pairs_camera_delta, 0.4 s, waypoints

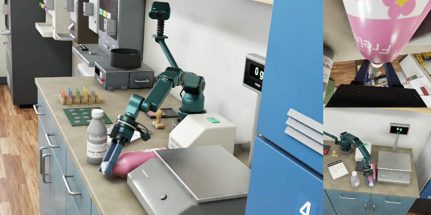R -174 190 1490, -41 89 -21, 46 0 -89, 37. Camera 680, 6 -95 -30

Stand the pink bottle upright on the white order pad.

position x=+6 y=-45 z=-21 rotation rx=-5.2 ry=-6.8 rz=-1.6 grip=-7
